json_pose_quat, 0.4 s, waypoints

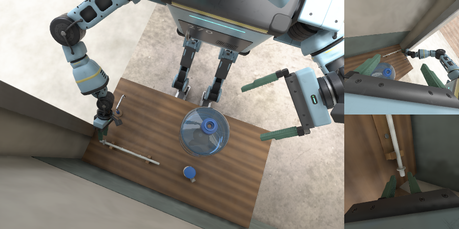R 572 -360 64, 69 -2 -72, 72 1 69, 31. L 409 155 620, 43 -70 -57, -67 -67 33, 110. Base. Camera 578 15 1053, -22 -8 -97, -34 94 0
{"right": {"position": [0.572, -0.360, 0.064], "rotation": [0.271, 0.656, 0.656, 0.257], "gripper": 0.031}, "left": {"position": [0.409, 0.155, 0.620], "rotation": [0.305, 0.845, -0.268, 0.349], "gripper": 0.110}, "base": [0.000, 0.000, 0.000]}

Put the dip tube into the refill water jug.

{"right": {"position": [0.596, -0.367, 0.040], "rotation": [0.272, 0.659, 0.653, 0.256], "gripper": 0.030}}
